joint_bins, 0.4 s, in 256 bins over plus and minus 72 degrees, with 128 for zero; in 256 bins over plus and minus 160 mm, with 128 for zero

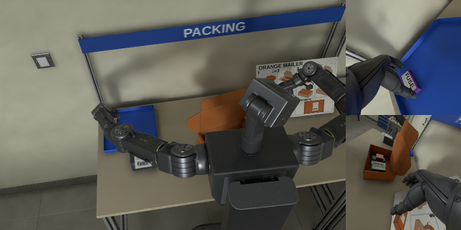R joints 68 66 -67 88 117 -77 -50, 484 -299 195, -20 7 -98, 33 94 0, 70, tips 12 -2 105, 18 80 105, 3 81 106, -10 81 103, -23 80 90. L joints 63 51 -78 31 117 -41 -46, 603 539 41, 0 0 -100, -99 13 0, 69, tips 13 0 106, 18 -82 106, 4 -83 105, -10 -84 102, -23 -84 88. Torso joints 766. Base. Camera -503 255 1327, 65 -2 -76, -9 -99 -5

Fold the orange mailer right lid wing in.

128 128 128 128 128 128 128 221 128 128 128 128 128 128 128 128 128 128 128 128 128 128 128 126 120 133 114 131 126 117 234 128 132 127 128 126 128 128 129 128 128 128 128 128 128 128 128 128 128 128
